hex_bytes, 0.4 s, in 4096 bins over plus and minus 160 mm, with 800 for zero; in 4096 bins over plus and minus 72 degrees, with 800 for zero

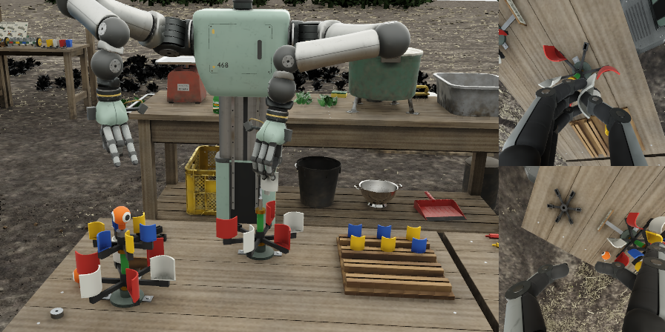R -350 418 1350, -1 100 1, 52 1 -85, 36, tips 0 -27 129, 23 99 133, 0 26 131, -23 102 129. L 52 488 1414, -16 98 -15, 60 21 77, 0, tips 0 6 144, 23 -2 145, 0 -9 147, -23 -1 144. Base. Camera 1550, 0 31 95, 100 -1 0

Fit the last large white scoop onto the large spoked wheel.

7F37F7805800800800B79800800800800800800800800800800800800A92714B277FD80D8DCFFF800800800800800800800800800800800800800800800
